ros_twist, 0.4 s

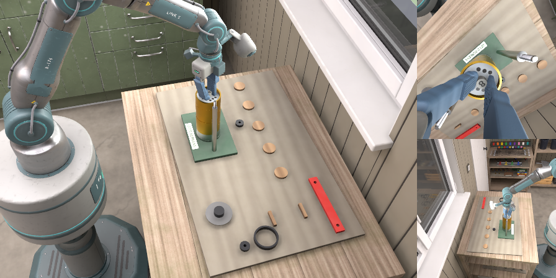R 543 171 214, 1 1 -100, 69 72 1, 19. Base. Camera 492 -837 1182, 3 64 -77, 100 -4 0

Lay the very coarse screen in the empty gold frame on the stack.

twist: {linear: {x: 0.001, y: -0.001, z: -0.025}, angular: {x: 0.05, y: -0.03, z: 0.01}}
gripper: {position: 0.009}
cmd_vel: {linear: {x: 0.000, y: 0.000}, angular: {z: 0.000}}
